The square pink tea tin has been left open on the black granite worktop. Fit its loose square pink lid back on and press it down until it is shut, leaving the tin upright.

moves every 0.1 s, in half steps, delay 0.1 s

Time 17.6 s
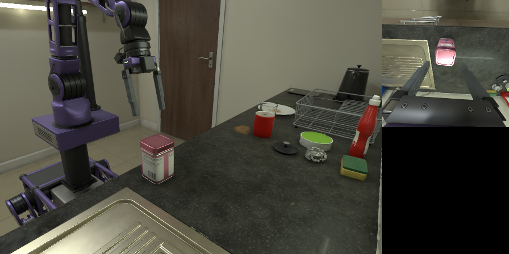C522 R470555405520596481567501575080e392466466

R495496504
hold
hold
hold
hold
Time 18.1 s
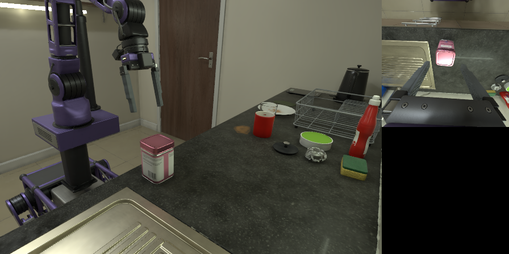C522 R469554406519596481567502575080e390465467

hold
hold
hold
hold
hold
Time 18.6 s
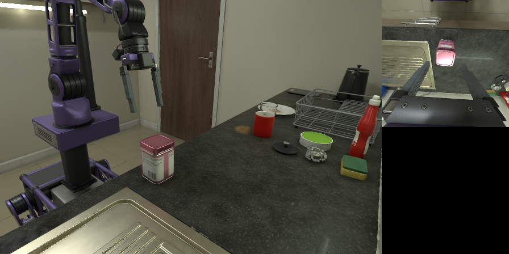C522 R469554406519596481567502575080e390465467

done
